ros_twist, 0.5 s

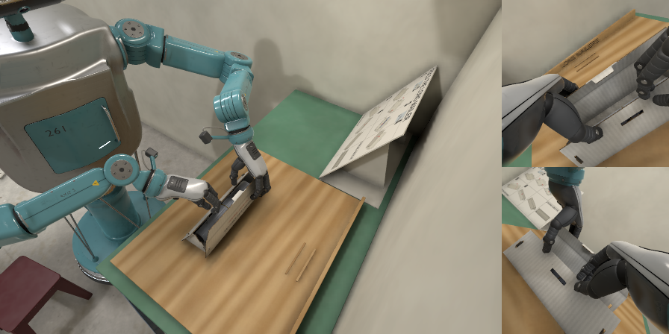R 548 143 85, 22 36 -91, 77 50 39, 4, tips 15 37 125, 21 56 126, 4 56 125. L 560 250 78, -9 -20 -98, -97 -22 14, 50, tips 15 -14 124, 21 -79 125, 4 -79 125. Camera 897 -84 673, -47 49 -73, 69 72 4

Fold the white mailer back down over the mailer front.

right_twist: {linear: {x: 0.003, y: 0.000, z: 0.018}, angular: {x: 0.00, y: 0.00, z: 0.00}}
right_gripper: {position: 0.004}
right_thumb: {thumb_x: 0.000, thumb_y: 0.000, thumb_z: 0.000}
right_index: {index_x: 0.000, index_y: 0.000, index_z: 0.000}
right_middle: {middle_x: 0.000, middle_y: 0.000, middle_z: 0.000}
left_twist: {linear: {x: -0.004, y: -0.001, z: -0.006}, angular: {x: 0.04, y: -0.12, z: 0.00}}
left_gripper: {position: 0.049}
left_thumb: {thumb_x: 0.000, thumb_y: 0.000, thumb_z: 0.000}
left_index: {index_x: 0.000, index_y: 0.000, index_z: 0.000}
left_middle: {middle_x: 0.002, middle_y: 0.000, middle_z: 0.002}
